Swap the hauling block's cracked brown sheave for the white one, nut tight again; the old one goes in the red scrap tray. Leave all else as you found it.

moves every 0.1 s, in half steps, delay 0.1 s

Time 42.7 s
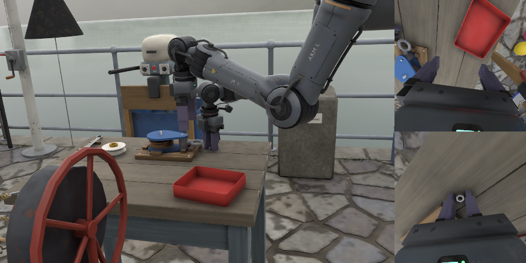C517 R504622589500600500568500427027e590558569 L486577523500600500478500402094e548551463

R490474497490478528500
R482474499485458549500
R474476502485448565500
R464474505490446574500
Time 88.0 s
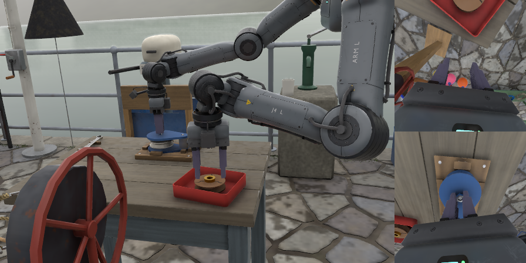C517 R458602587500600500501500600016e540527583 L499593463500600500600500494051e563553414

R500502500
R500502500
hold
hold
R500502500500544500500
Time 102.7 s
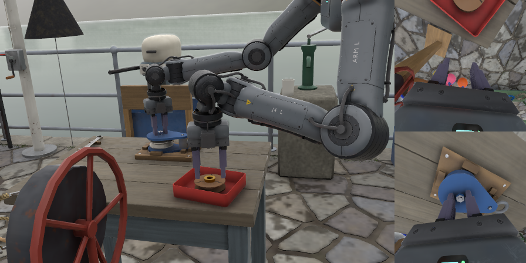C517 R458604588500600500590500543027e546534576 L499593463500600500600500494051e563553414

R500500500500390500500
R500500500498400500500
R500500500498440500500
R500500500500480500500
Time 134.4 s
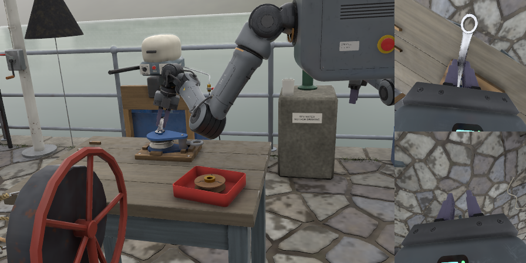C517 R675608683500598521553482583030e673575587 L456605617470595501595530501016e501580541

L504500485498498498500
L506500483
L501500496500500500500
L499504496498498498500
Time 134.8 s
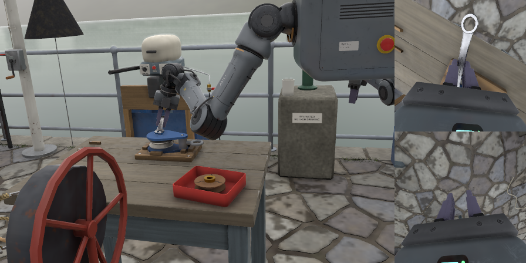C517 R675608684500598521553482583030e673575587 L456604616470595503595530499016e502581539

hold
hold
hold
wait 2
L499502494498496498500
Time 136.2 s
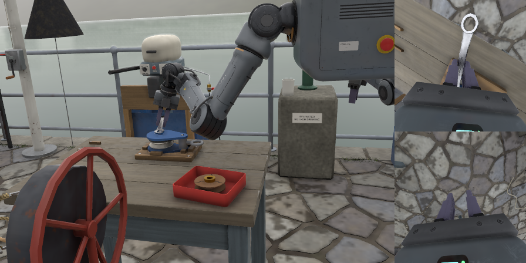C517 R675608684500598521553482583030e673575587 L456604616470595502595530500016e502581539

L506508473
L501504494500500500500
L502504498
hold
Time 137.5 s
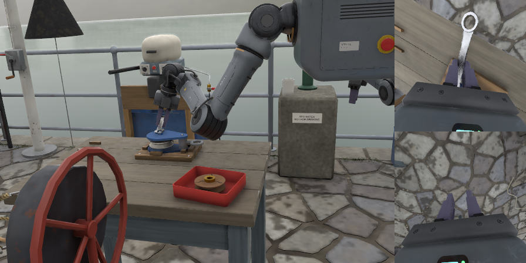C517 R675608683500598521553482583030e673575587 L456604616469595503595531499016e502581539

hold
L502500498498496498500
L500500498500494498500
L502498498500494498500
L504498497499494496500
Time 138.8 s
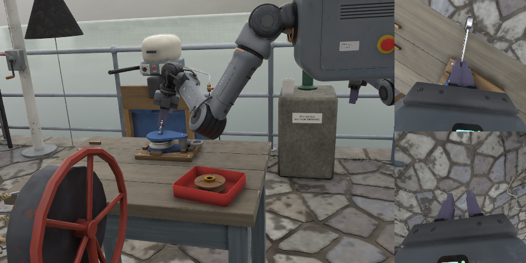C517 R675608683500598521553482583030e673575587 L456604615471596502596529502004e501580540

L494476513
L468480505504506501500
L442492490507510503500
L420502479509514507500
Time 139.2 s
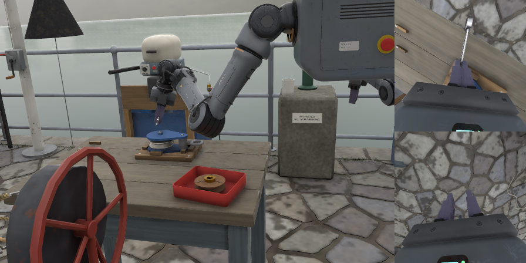C517 R675608683500598521553482583030e673575587 L451600616471596505596529500004e500580542

L404506475511518508500
L397512474511518508500
L397520474509518509500
L401532474510518511500
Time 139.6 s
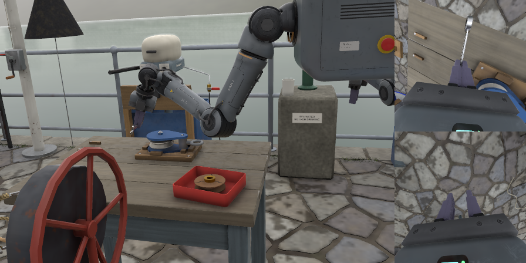C517 R675608683500598521553482583030e673575587 L431603611468593516594534490004e510585552

L412542476510518511500
L437554485509514509500
L462556491507512509500
L483544496
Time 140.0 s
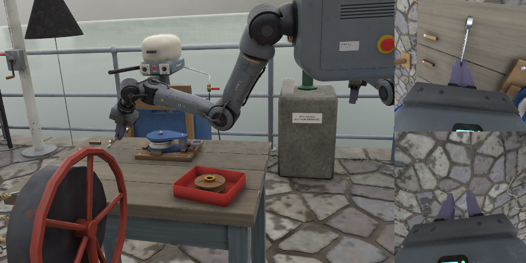C517 R675608683500598521553482583030e673575587 L414613607465590528590540482004e516584572

L496528501
L498512500
hold
L500498500
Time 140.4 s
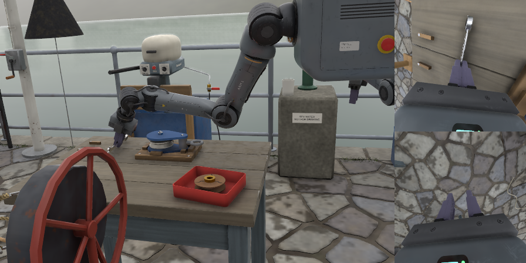C517 R675608683500598521553482583030e673575587 L413618607464589529588542480004e519583577

hold
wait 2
L500502500
L500504500
L500506500
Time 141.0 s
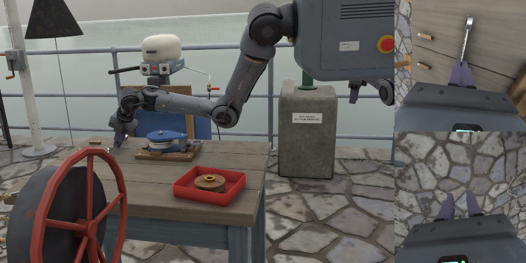C517 R675608683500598521553482583030e673575587 L413619607464589529588542480004e519583577

L500508500
L500508500
L500506500
L500506500500500500512
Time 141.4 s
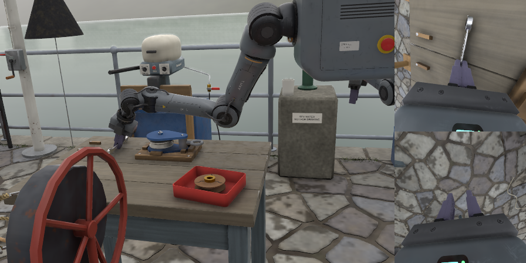C517 R675608683500598521553482583030e673575587 L413620607464589529588543480004e520583577

L500500500
hold
hold
hold
hold
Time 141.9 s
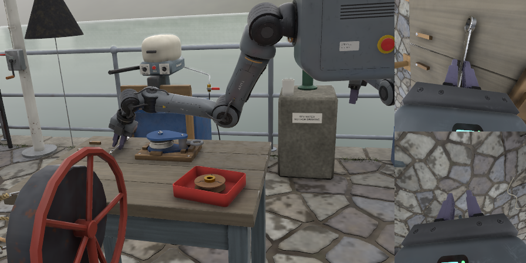C517 R675608683500598521553482583030e673575587 L413620607464589529588542480016e520583577

hold
L504498501500500500506
L510496499500500500512
L518498495
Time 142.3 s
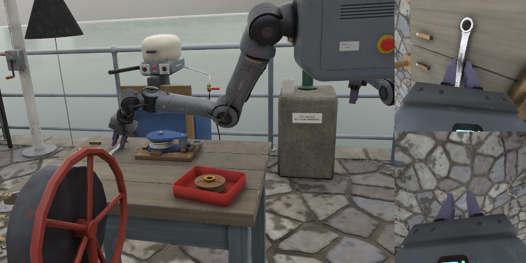C517 R675608683500598521553482583030e673575587 L413620607464589529588543480022e520583577

L521498495500500500504
L523494495
L523490495500500500508
L520478495
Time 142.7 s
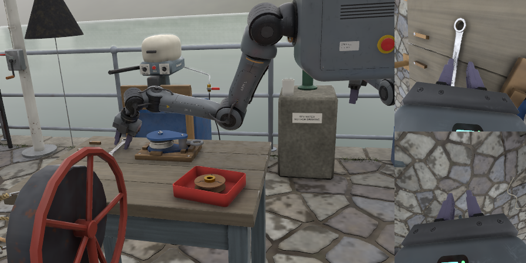C517 R675608683500598521553482583030e673575587 L417619606464589529588543480032e523585575

L514470498
L506478499
hold
hold
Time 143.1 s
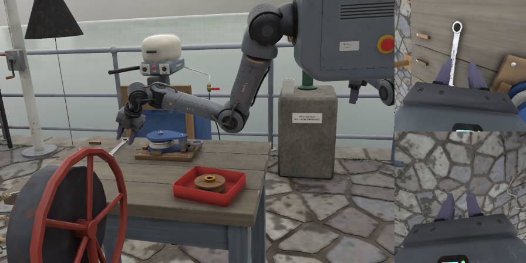C517 R675608683500598521553482583030e673575587 L421614605464589529588543481040e524586572

hold
L488496504488500486520
L475492508477498469500
L462486505470496462500
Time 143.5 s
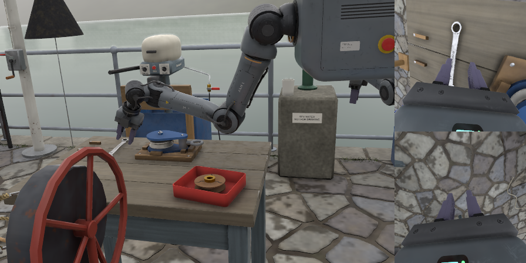C517 R676608683501598521553482583030e673575587 L420614606471593523591534478040e520586570

L464484505470494460500
L474486504475494465500
L484490502482496474500
L494496499490498487500
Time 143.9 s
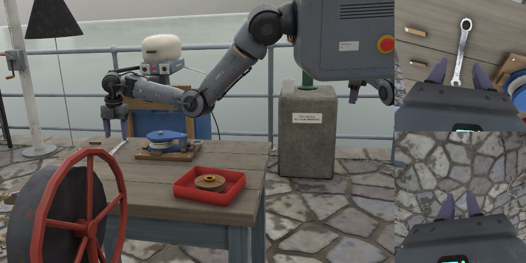C517 R675608683500598521553482583030e673575587 L412611607497600503598504478060e494571568

L498498498
hold
hold
hold
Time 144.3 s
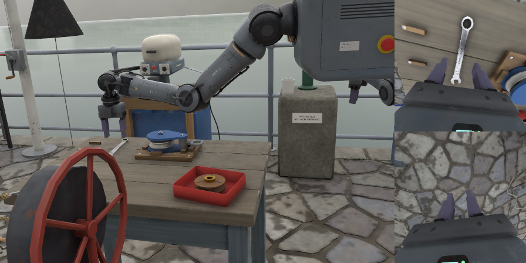C517 R675608683500598521553482583030e673575587 L412610607500600500598500479060e490567570

L500518500500502500468
L502536500
L502542502
L500540502
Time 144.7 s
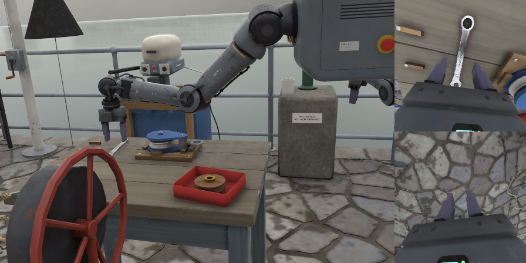C517 R675608683500598521553482583030e673575587 L412615607500600500598500478057e491568570

L498530500
L500522498
L500516500
L500514500
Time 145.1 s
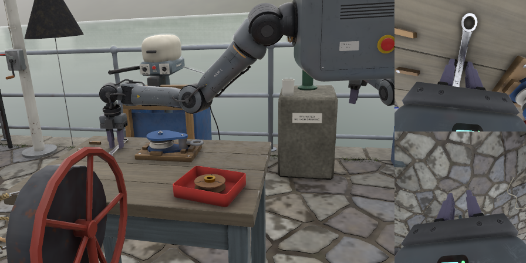C517 R675608683500598521553482583030e673575587 L412622607500600500598500478028e493568572

L500508500
hold
L502502500500500500472
hold
hold
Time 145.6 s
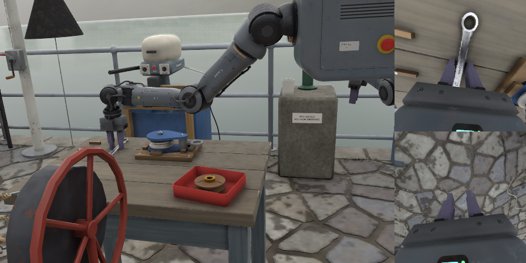C517 R675608683500598521553482583030e673575587 L412623607500600500598500478028e493568572

hold
hold
hold
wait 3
L500502500e494488511
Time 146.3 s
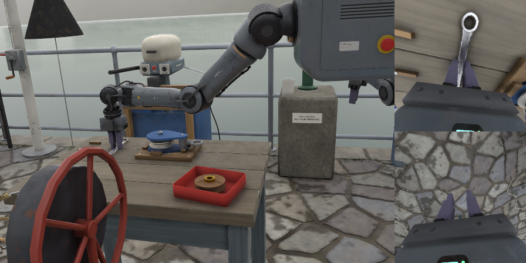C517 R675608683500598521553482583030e673575587 L412623607500600500598500478017e493568572

Le489478522
Le488474526
Le488472528
Le486468530
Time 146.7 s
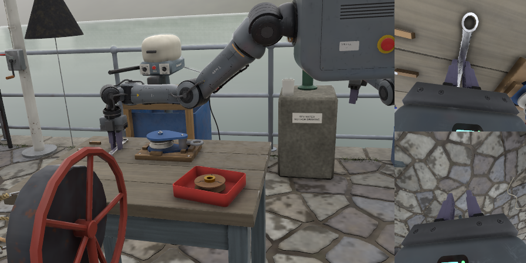C517 R675608683500598521553482583030e673575587 L412623607500600500598500478017e491565576

Le486462532
Le486458532
Le486456532
Le486456528
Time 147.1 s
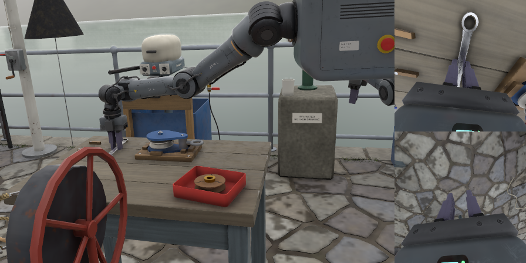C517 R675608683500598521553482583030e673575587 L412623607500600500598500478017e488557583

Le485456524
Le484456518
Le484458512
Le483460508
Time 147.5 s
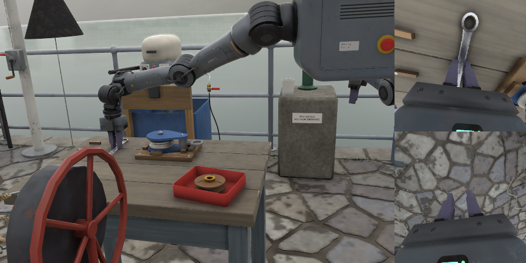C517 R675608683500598521553482583030e673575587 L412623607500600500598500478017e485547588

Le484464504
Le484468498
Le485472496
Le487474496
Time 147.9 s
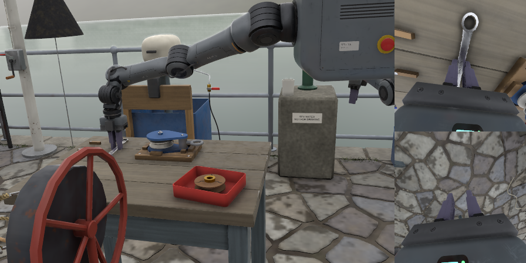C517 R675608683500598521553482583030e673575587 L412623607500600500598500478017e481539589

hold
Le489482494
hold
L500498500e494484501
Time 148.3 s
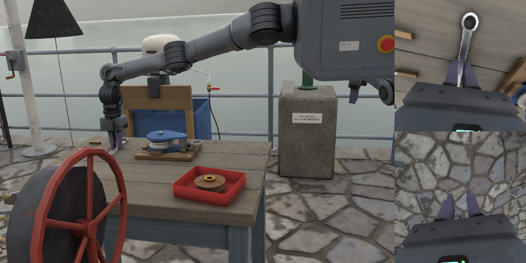C517 R675608683500598521553482583030e673575587 L412623607500600500598500478017e479534588

L500488498e501484510
L502474498
L504466501503498506500
L509460507508494513500
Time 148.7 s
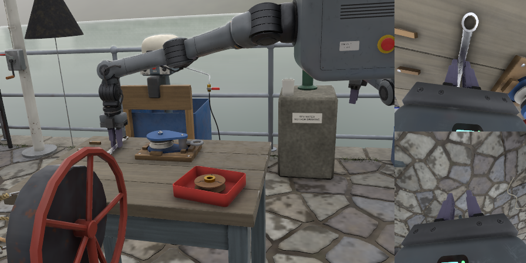C517 R675608683500598521553482583030e673575587 L412619607500600501598501478017e480531591

L526452510508492515500e579494588
L546444514508492513500e584464589
L563444515505490509500e580442581
L575452517500488502500e576434566
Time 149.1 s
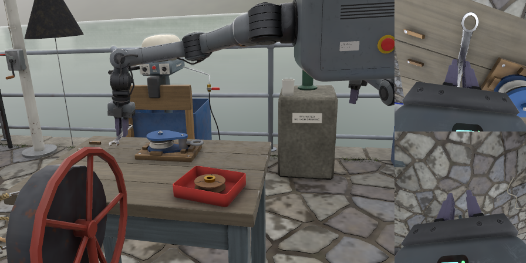C517 R675608683500598521553482583030e673575587 L420608610489599507598512484017e496528609

L581460517498488500500e572426554
Re500500500 L583464518500488498500e571416544
L587470518499488494500e565418533
L590478519495488493500e566440525
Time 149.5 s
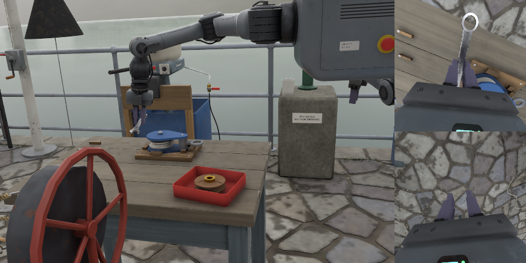C517 R675608683500598521553482583030e673575587 L438599614488599507599512493017e513512622

L581492517492490487500e549460515
L568512512489492481500e519468503
L541520506490494483500
L516524502
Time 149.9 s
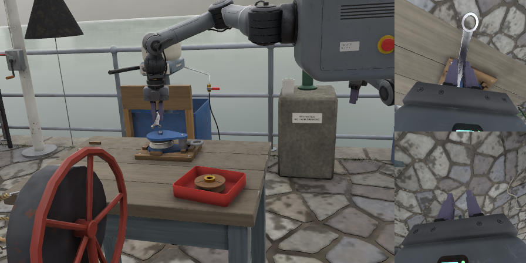C517 R675608683500598521553482583030e673576587 L455599617498600500600502499017e523501625

L504524499
L500518500
L498510500
hold
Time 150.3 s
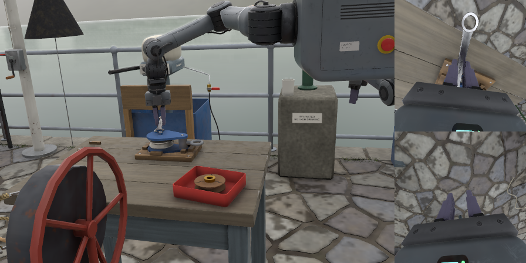C517 R675608683500598521553482583030e673576587 L456604617500600499600500500017e522503625

hold
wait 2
L501498496
L503498492
L503500490
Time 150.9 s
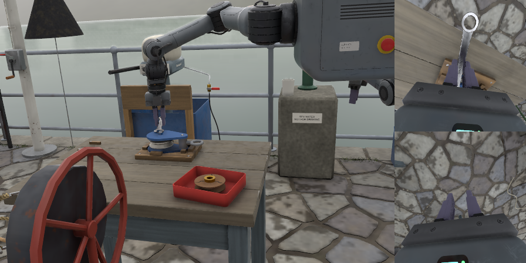C517 R675608683500598521553482583030e673576587 L456604616500600499600500500017e522504625

L503500490
L503500490
L503498492
L503498490
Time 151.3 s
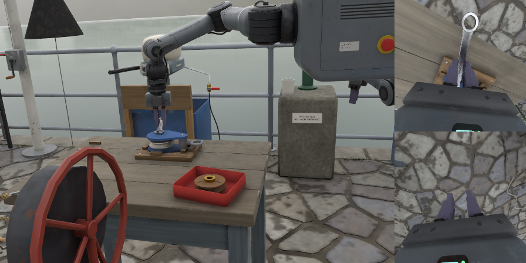C517 R675608683500598521553482583030e673576587 L456604614500600499600500500017e522504625

L503500490
L503500490
L503498492
hold
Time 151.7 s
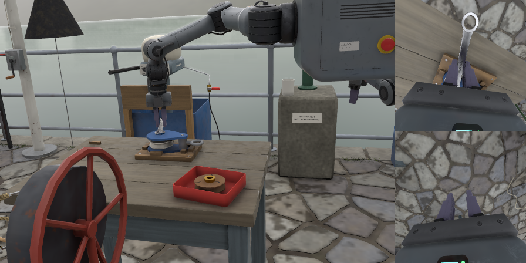C517 R675608683500598521553482583030e673576587 L457604612500600499600500500017e522504626

hold
L502500500500502500500
L512500498500514500500
L524500499500528500500
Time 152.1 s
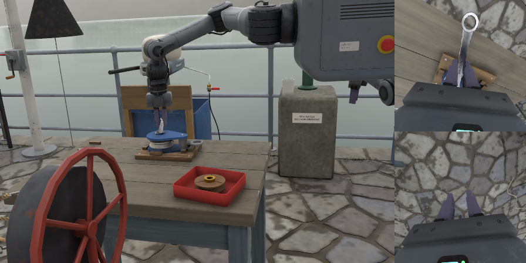C517 R675608683500598521553482583030e673576587 L458604612500600499600500498017e522504626

L530500498500536500500
L531500493500538500500e523492505
L531500488498538500500e521482503
L530500486498538498500e523490505
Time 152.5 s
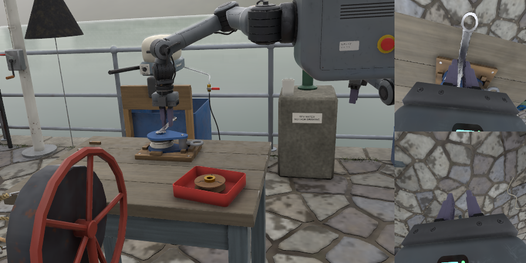C517 R675608683500598521553482583030e673575587 L464604612499600500596500473017e528504627

L530500482498540498500e523500505
L529500480498540498500e523506505
L529500478498540498500
L529500476498540498500
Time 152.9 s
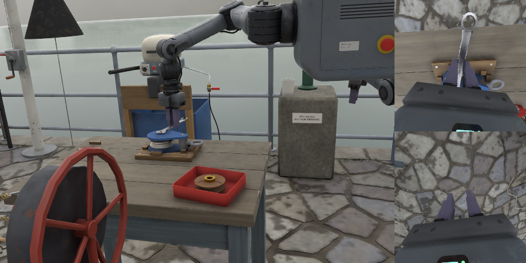C517 R675608683500598521553482583030e673575587 L470604609499600500585500447017e533503628

L526500472498540500500
L526500470498540500500
L524500468498540498500e508496501
L523500466496540499500e504482499
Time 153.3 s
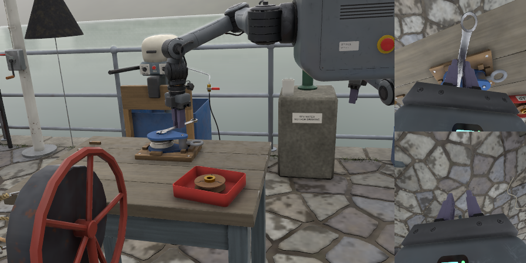C517 R675608684500598521553482583030e673575587 L475603605499600501567501426017e538506629

L519500467496538499500e500488498
L516500469496532499500
L511500476496522499500
hold
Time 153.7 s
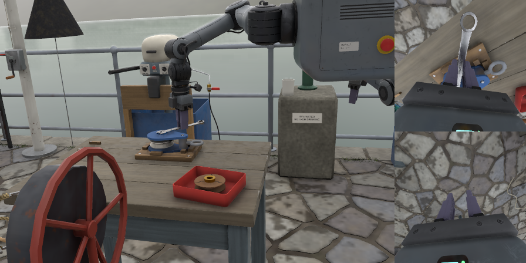C517 R675608684500598521553482583030e673576587 L478603601499600501550502413017e539503629

L504500485
hold
hold
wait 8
L499502494496496499500
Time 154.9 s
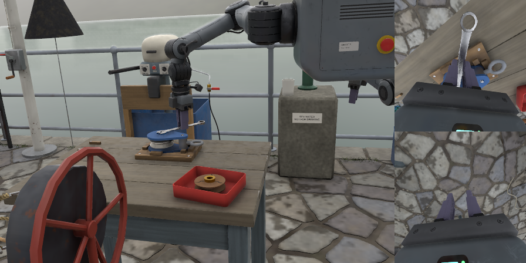C517 R675608684500598521553482583030e673576587 L479603601499600501549502413017e539504629

L496502501496486499500
L501500510
L510500515498494500500
L517500518500496500500
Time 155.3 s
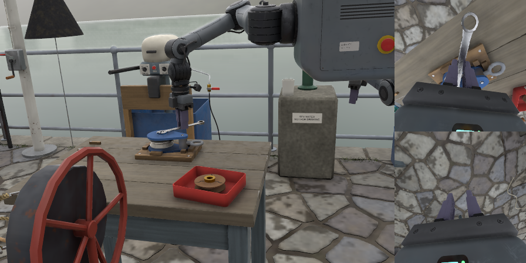C517 R675608683500598521553482583030e673576587 L479604602499600499554500416017e540503629

L517498518
L512490510
L504482501
L498476500
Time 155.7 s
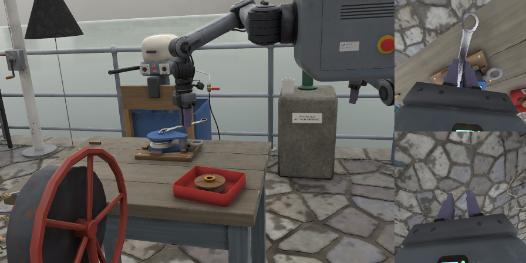C517 R675608683500598521553482583030e673576587 L482602605499600499555500416017e544502629

L494476501
L472478504501494504500
L446480506501488508500
L417486510503482510500
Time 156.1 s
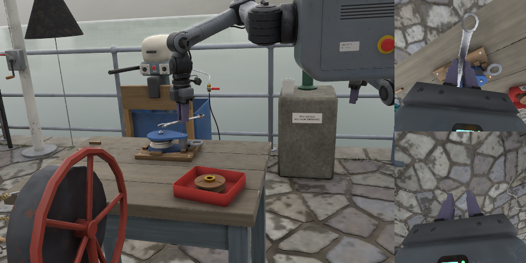C517 R675608683500598521553482583030e673576587 L478597606498600500558501418017e543499629

L397498513506478511500e432498492
L389506512506478513500
L389508512506478513500
L391512512506476513500
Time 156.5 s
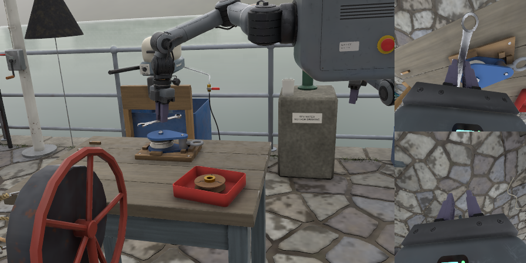C517 R675608683500598521553482583030e673576587 L455597608489599502570509429017e529499627

L391514514506476513500
L389516512508478513500
L389518512510478513500e429512470
L391520514510478513500e430514466
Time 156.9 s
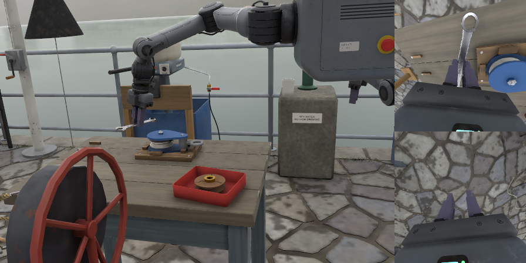C517 R675608683500598521553482583030e673576587 L431601611480598504580519443017e514504622

L391520514508478513500e432518461
L391524512510478513500
L393526513512478512500
L395530513512478512500
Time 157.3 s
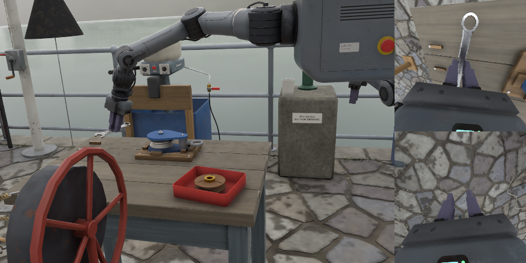C517 R675608683500598521553482583030e673576587 L407606614471595507586529459017e497508613

L399532513510480513500
L417534510510482511500
L440536507509486509500
L468532505
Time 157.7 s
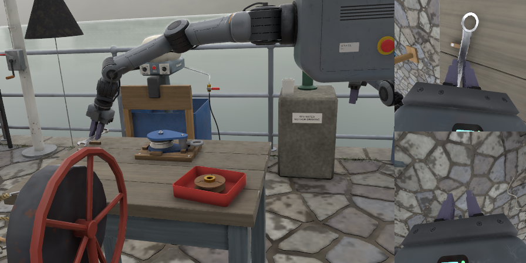C517 R675608683500598521553482583030e673576587 L387613616462592508589539474017e482518599

L490524503502498502500
L498518502
L500514500
hold
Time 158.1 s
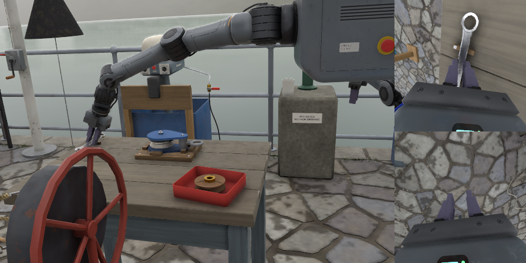C517 R675608683500598521553482583030e673576587 L384618616461592509589540477017e479524593

hold
hold
L500500502500500500514
hold
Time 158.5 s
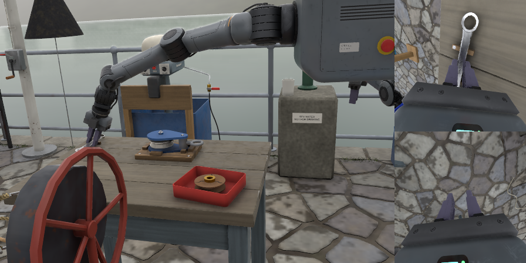C517 R675608683500598521553482583030e673576587 L384619616461592509589540477017e479525592

hold
hold
hold
hold
